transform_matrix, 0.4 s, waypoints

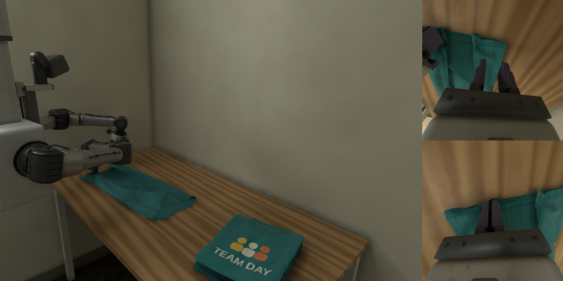R 478 237 31, 25 33 -91, 97 -5 24, 3. L 636 213 112, -9 10 -99, 99 -8 -10, 26. Base. Camera -346 -1194 690, 77 57 -29, 60 -80 3
right matrix: -0.036 0.969 0.246 0.478 0.942 -0.049 0.331 0.237 0.332 0.244 -0.911 0.031; gripper: 0.003
left matrix: 0.094 0.991 -0.095 0.636 0.992 -0.085 0.099 0.213 0.090 -0.103 -0.991 0.112; gripper: 0.026
base: 0.000 0.000 0.000

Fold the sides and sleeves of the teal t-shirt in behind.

right matrix: -0.038 0.967 0.251 0.488 0.941 -0.050 0.335 0.238 0.337 0.249 -0.908 0.033; gripper: 0.026
left matrix: 0.094 0.991 -0.094 0.636 0.991 -0.085 0.099 0.214 0.090 -0.103 -0.991 0.112
